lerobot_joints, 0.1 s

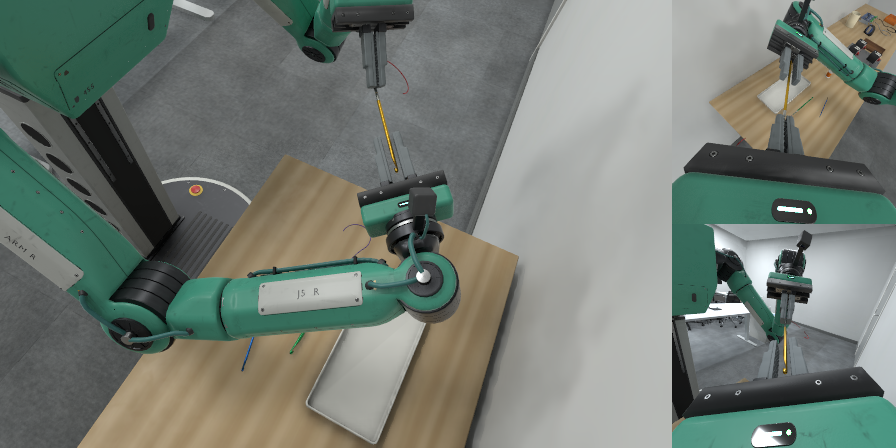R joints 49 8 -29 71 -57 98 -87, 584 20 311, -58 82 3, 78 54 32, 16. L joints 35 21 -13 132 -121 98 0, 522 112 328, 46 -64 -62, -82 -58 0, 3. Torso joints 678. Camera 655 -363 754, -16 47 -87, 90 44 7
{"right_j1.pos": 48.8, "right_j2.pos": 8.0, "right_j3.pos": -29.1, "right_j4.pos": 70.9, "right_j5.pos": -56.7, "right_j6.pos": 98.0, "right_j7.pos": -87.1, "right_grip.pos": 14, "left_j1.pos": 34.7, "left_j2.pos": 21.4, "left_j3.pos": -13.4, "left_j4.pos": 131.6, "left_j5.pos": -121.1, "left_j6.pos": 98.4, "left_j7.pos": 0.0, "left_grip.pos": 2, "t1.pos": 677.6}

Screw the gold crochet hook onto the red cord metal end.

{"right_j1.pos": 47.7, "right_j2.pos": 5.7, "right_j3.pos": -25.3, "right_j4.pos": 70.8, "right_j5.pos": -59.9, "right_j6.pos": 100.5, "right_j7.pos": -113.5, "right_grip.pos": 14, "left_j1.pos": 34.7, "left_j2.pos": 21.4, "left_j3.pos": -13.4, "left_j4.pos": 131.6, "left_j5.pos": -121.1, "left_j6.pos": 98.4, "left_j7.pos": 0.0, "left_grip.pos": 0, "t1.pos": 677.6}
